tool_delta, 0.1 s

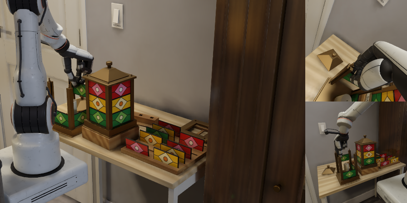R -311 671 1856, 4 100 4, 62 -5 79, 0, tips 21 56 176, 33 76 178, 9 77 178, -15 61 79, -31 60 73. Base. Camera 850, 1 38 93, 100 -1 0

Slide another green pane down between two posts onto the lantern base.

R501498539500500500500t502517494i498491497m499492496r500500500l501499500 B500500500
